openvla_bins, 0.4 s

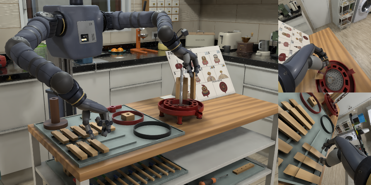R -142 145 1093, 15 99 6, 81 -16 56, 30, tips 15 24 124, 24 69 125, 7 69 125, -10 40 66, -21 39 60. L 243 -83 1431, 16 98 -7, -82 9 -57, 3, tips 15 -39 125, 22 -57 123, 5 -57 121, -10 -40 66, -21 -39 59. Base. Camera 499, 0 -96 -27

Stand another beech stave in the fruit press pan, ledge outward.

129 133 131 128 128 128 78 128 128 128 128 128 128 128 128 128 128 128 128 128 128 128 125 129 130 126 137 134 0 128 128 128 128 128 128 128 128 128 128 128 128 128 128 128 128 128 128
